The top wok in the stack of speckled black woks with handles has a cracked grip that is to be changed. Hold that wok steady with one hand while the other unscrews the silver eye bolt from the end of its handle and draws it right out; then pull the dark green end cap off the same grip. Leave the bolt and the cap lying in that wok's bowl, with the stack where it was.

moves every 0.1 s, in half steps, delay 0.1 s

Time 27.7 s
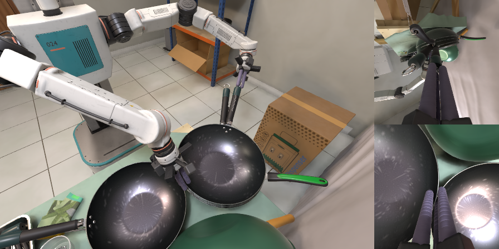C547 R496641310534590475505471404013e384548348 L557619420470535411595503469009e494565522

L494496501524470575500
L494496501524470575500
L494494501524470575500
L494494501524470577500
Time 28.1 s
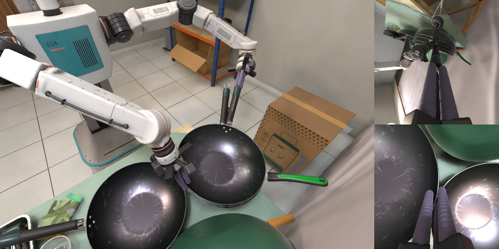C547 R496641310534590475505471404013e384548348 L557619420470535412581559496009e494563521

L494494501524470575500
L494492501524470575500
L496492501524470575500
L496492499524468577500
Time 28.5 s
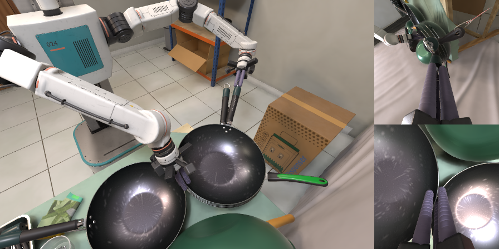C547 R496641310534590475505471404013e384547348 L556619421469535412534591525009e494560520

L496492499526468578500
L496492499526468578500e506466473
L498492500526468578500e505464470
L498492498526468578500
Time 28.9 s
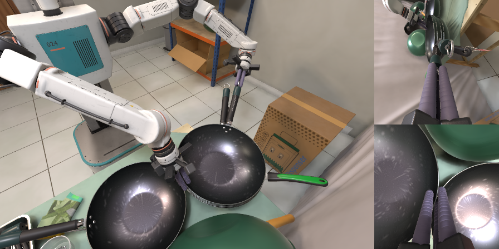C547 R496641310534590475505471404013e384548348 L556618420469535412471585544009e495555517

L500492498526468578500
L500494498526468576500
L500494498526468576500
L500494498526468574500
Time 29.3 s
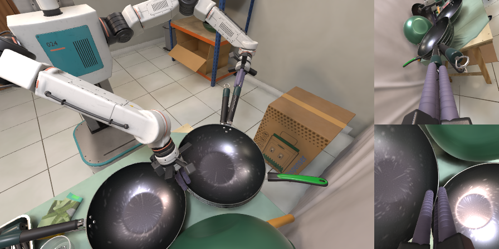C547 R496641310534590475505471404013e384548348 L556618420468534412422543545009e496550512

L500494498526468574500
L500496498526468574500
L502496498526468574500
L502496500528470574500
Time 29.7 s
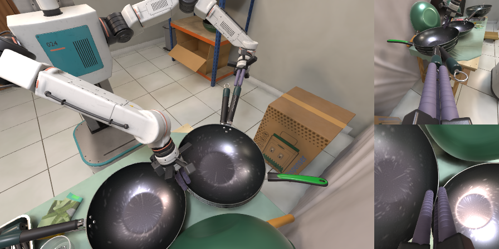C547 R496641310534591475505471404013e384548348 L556617420469534411405484527009e496546509

L502498500528470574500e506478454
L500498500522476556500e506472446
L500498500513488525500
hold
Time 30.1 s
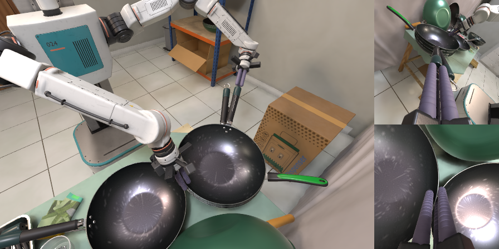C547 R496641310534590475505471404013e384547348 L557617420470534411421439504009e497542501

hold
L498500502500500498532
L498502502501502496500
L497504503497506485500
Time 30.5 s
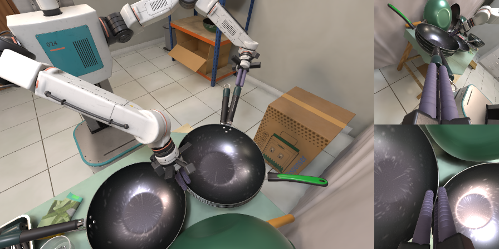C547 R496641310534590475505471404013e384548348 L557617420470534411421439504014e497541501

L496502501491510469500
L496500501484518451500e501526531
L498498502478526434500
L499498504476528425500
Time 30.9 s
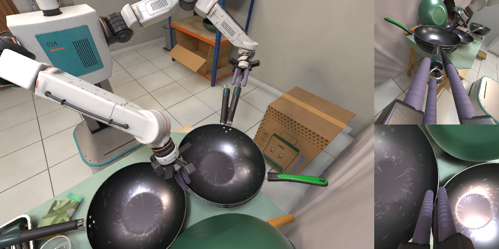C547 R496641310534590475505471404013e384547348 L557618420470534411408464518041e497543504

L496496499476530425500
L496496499474530424500
L498498502474530424500
L498498502474530424500
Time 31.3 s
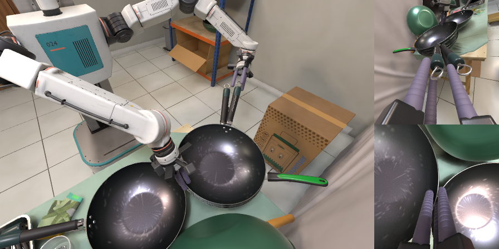C547 R496641310534590475505471404013e384547348 L557618420469535411412524540041e496547509

L498496502474530422500
L496496501472530422500
L496496499472530422500
L496498501474530422500
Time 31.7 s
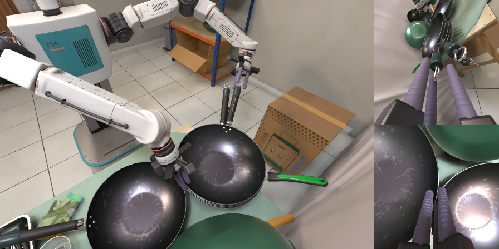C547 R496641310534590475505471404013e384548348 L557618420469534411452575546041e496551513

L496496501474530422500
L498496502472530422500
L498496502472530422500
L496498501474530422500
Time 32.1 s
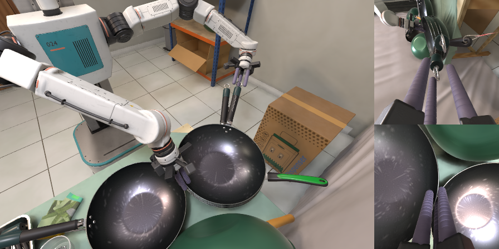C547 R496641310534590475505471404013e384548348 L557618420469534411513594532041e495556517

L496498501474530422500
L496496501474530422500
L498496502474528424500
L496496501474528426500
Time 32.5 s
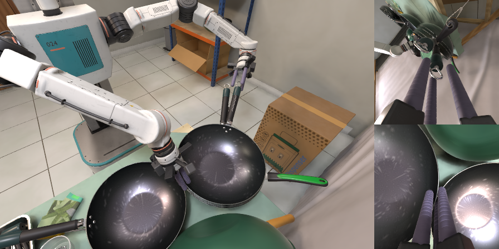C547 R496641310534590475505471404013e384548348 L557618420469535411568573505041e495560520

L496498501474528426500
L498496500474530424500
L498496502476530425500
L496494499476528425500
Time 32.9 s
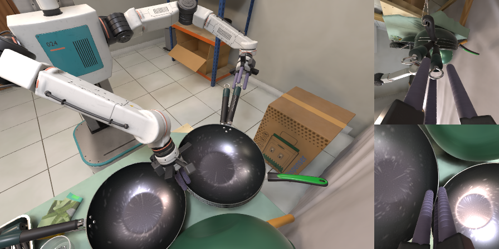C547 R496641310534590475505471404013e384548348 L557618420469534411594523476041e494563521

L496492499474528424500
L496492499478526435460
L496494499488514462500
hold
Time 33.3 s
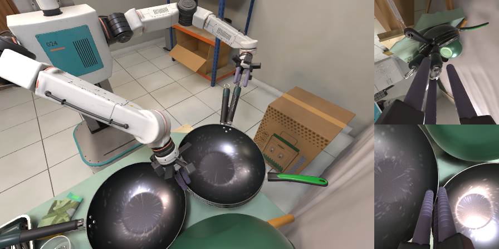C547 R496641310534590475505471404013e384548348 L557617420469535411586471459034e494565522

L498496502
hold
L498498502500500500500
L498498502504496509500
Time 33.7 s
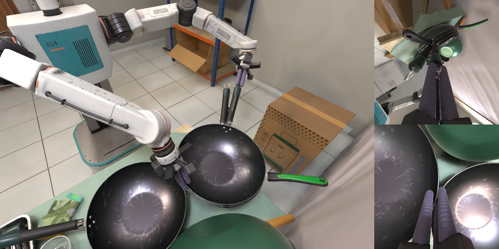C547 R496641310534590475505471404013e384548348 L557617420470534411586469459009e494566523

L500498502514486538500
L500498502523476563500
L500498502526472574500
L500498502528472576500
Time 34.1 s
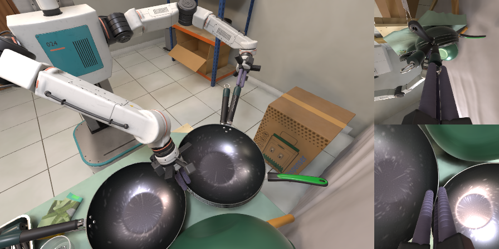C547 R496641310534590475505471404013e384548348 L557618419470534411595503469009e494565522

L500498502528472576500
L498498502528472576500
L497498503528472578500
L497498503528472578500
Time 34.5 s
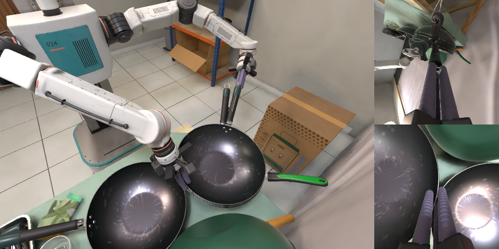C547 R496641310534590475505471404013e384548348 L557618420470534411580560496009e495562520

L497498503526472578500
L497498503526470578500
L495498503527470580500
L495498503527470580500
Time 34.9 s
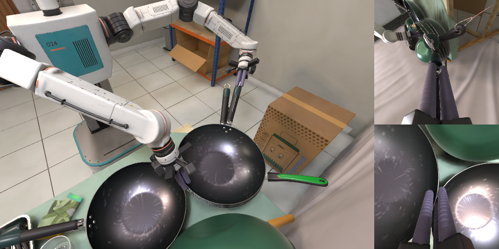C547 R496641310534590475505471404013e384548348 L558619420470535411531592526009e495559518

L495498503526472578500e509476469
L495496503526472578500
L495496503525470579500e507476469
L495496503525470579500
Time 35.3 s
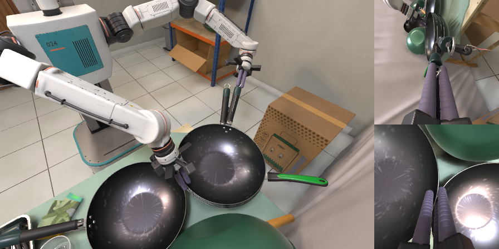C547 R496641310534590475505471404013e384547348 L557619420470535411468584544009e496553514

L495496503526470578500
L495496503526470578500
L495496503525468579500
L495496503526468578500
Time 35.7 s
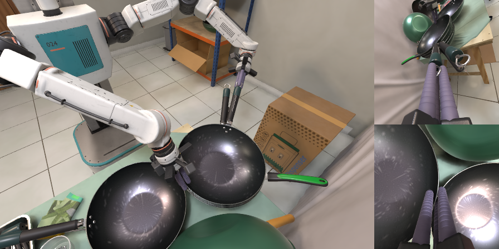C547 R496641310534590475505471404013e384547348 L557619420469535412419540544009e496548510

L495494503524470577500
L495494503524470575500
L496494501524470575500
L498494502524468575500
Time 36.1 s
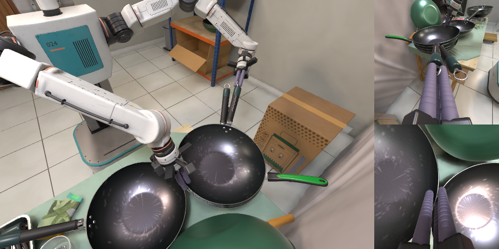C547 R496641310534590475505471404013e384547348 L556619420469535412405480525009e496545506

L498494502523470573500
L498496502516478549500
hold
L500496502
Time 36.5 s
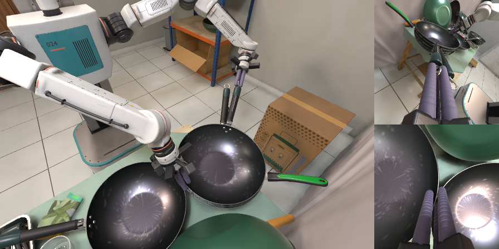C547 R496641310534590475505471404013e384547348 L556619420469535412421439504009e497543504

L500496502498498500500
hold
L500496502498498500532
hold
L502496500
L502496498494504488500
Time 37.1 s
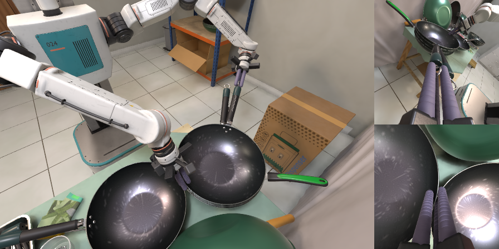C547 R496641310534590475505471404013e384547348 L556618421469535412421439503023e497543504

L500496498492510474500
L498496500484518453500
L496496499478524435500
L498496500476528427500
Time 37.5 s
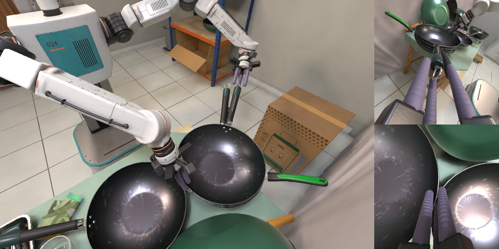C547 R496641310534590475505471404013e384547348 L557618420469535411411456514041e497544505

L496496499474530424500
L498498502474528424500
L498498502474528424500
L496496501474530422500
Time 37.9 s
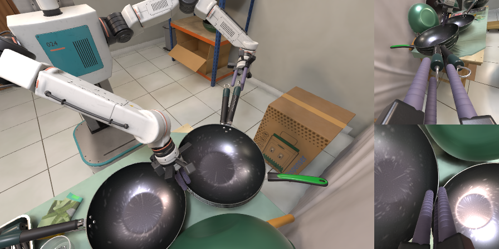C547 R496641310534590475505471404013e384547348 L557618420470534411408514537041e496547509

L496496501474530422500
L496496501474530422500
L498498502474530422500
L498498502472530422500
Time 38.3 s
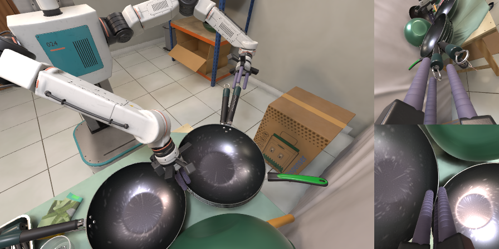C547 R496641310534590475505471404013e384548348 L557618420470535411443568546041e496551513

L498496502472530422500
L496496501474530422500
L496496499474530422500
L496496499474530422500
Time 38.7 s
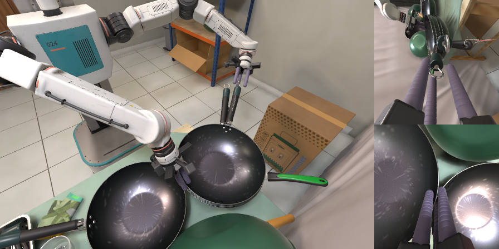C547 R496641310534590475505471404013e384548348 L557618420470535411502593536041e495556517

L498498502474530422500
L496496501474530422500
L496496501474530424500
L496496501474530424500
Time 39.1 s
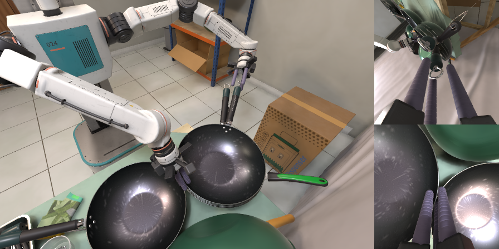C547 R496641310534590475505471404013e384548348 L557618420470535411560579510041e495560520

L498498502474528426500
L498496502474528426500
L496498501474528424500
L494498501474528424500
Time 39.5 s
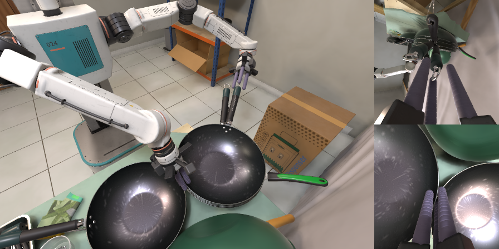C547 R496641310534590475505471404013e384548348 L557618420469534411592533481041e494563521

L493498503476530425500
L493496503477528429460
L493498503485516458500
L495498503495504487500
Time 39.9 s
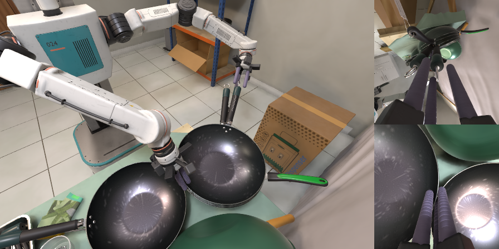C547 R496641310534590475505471404013e384548348 L556618420469535411588475460041e494566523

hold
L498496500500500500500
hold
L498494500501496504500
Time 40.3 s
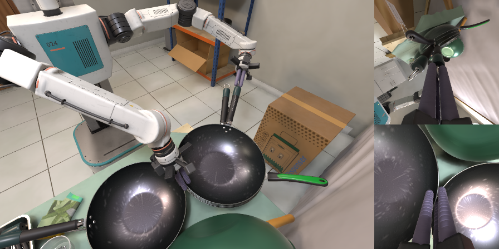C547 R496641310534590475505471404013e384548348 L556619421469535411585469458009e493566523

L498494500509486531500
L498494500520476558500
L498492500523470569500
L498492500524468573500
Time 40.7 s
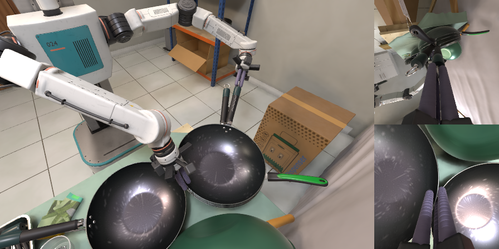C547 R496641310534590475505471404013e384548348 L556618421469535412593493464009e494565523

L500494500524468573500
L500494498524470573500
L500494498526468574500
L500494498526468574500
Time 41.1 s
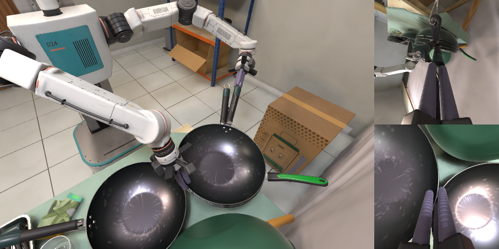C547 R496641310534590475505471404013e384548348 L556618420468534412586550489009e494563522

L500494498526468576500
L502496498528468576500
L502496500528468576500
L502496500528468576500
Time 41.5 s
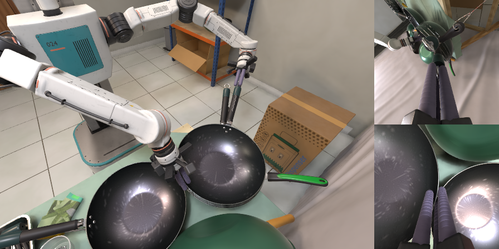C547 R496641310534590475505471404013e384548348 L556617420468534411544588518009e495560520

L502498500528468576500e506466473
L502498500528468576500
L500498500529468578500
L500500500529468578500
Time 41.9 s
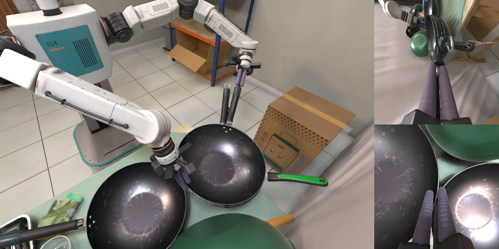C547 R496641310534590475505471404013e384547348 L557617420469533411482590540009e495554516

L500500502530470576500
L500500502528472576500
L500500502528472576500
L498500502528472576500
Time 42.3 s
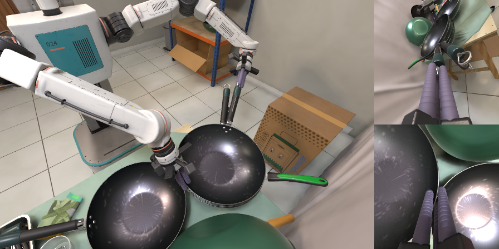C547 R496641310534590475505471404013e384547348 L557618420470534411428553545009e496550512

L497500503526472576500
L497500503526472576500
L495500503526472576500
L495500503526472576500e506484462
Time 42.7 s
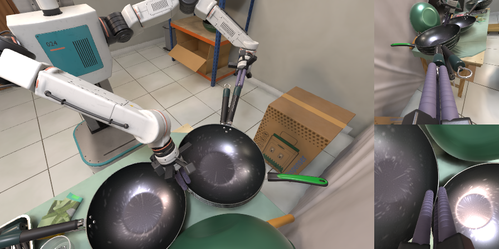C547 R496641310534590475505471404013e384547348 L558618420470534411405495530009e497547508

L495500503526472576500e506482454
L495498503520478564500
L496498501511488533500
hold
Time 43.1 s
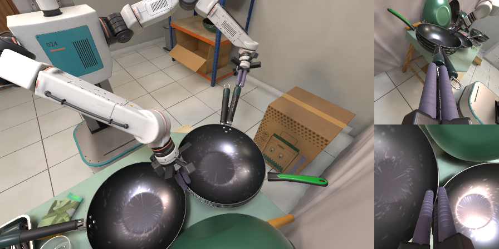C547 R496641310535590474505471404013e384547348 L558619420470535411418442505009e497543502

hold
L496496501498502500532
hold
L493494503498502500500
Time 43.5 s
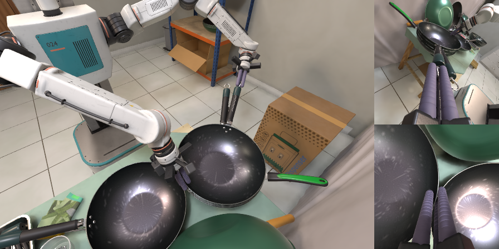C547 R496641310534590474505471404013e384548348 L558619420470535411421439502009e497542502

L492494500495506487500
L492494500490512471500
L494496501482520451500e500524527
L498496500476526433500e500534537
